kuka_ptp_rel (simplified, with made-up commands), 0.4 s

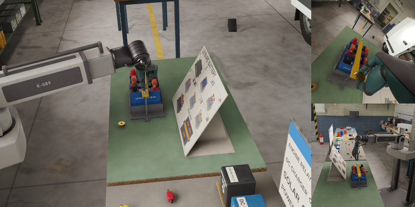R joints 7 94 68 32 -74 -61, 652 25 176, 0 0 -100, 64 77 0, 21, tips 15 28 122, 23 64 123, 6 64 123, -8 29 64, -17 31 56. Torso joints 701. Base. Camera 81 -1217 949, 38 76 -54, 88 -47 -5

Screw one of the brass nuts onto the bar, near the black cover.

PTP_REL {A1 -1.58, A2 -1.11, A3 1.3, A4 0.35, A5 1.11, A6 -0.59}
GRIP(6.5)
